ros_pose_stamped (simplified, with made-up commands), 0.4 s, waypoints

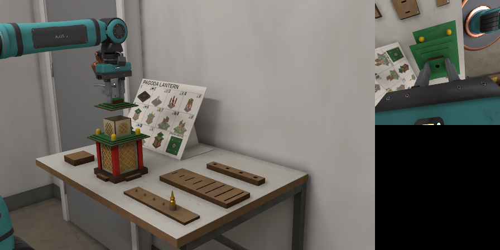R 457 117 266, 0 0 -100, -98 -21 0, 35. Camera 22 -1142 502, 48 84 -25, 87 -50 -2
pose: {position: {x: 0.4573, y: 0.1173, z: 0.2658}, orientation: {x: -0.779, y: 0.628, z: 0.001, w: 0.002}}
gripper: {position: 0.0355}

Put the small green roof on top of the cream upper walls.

pose: {position: {x: 0.4556, y: 0.1094, z: 0.2395}, orientation: {x: -0.779, y: 0.627, z: 0.001, w: 0.001}}
gripper: {position: 0.0012}
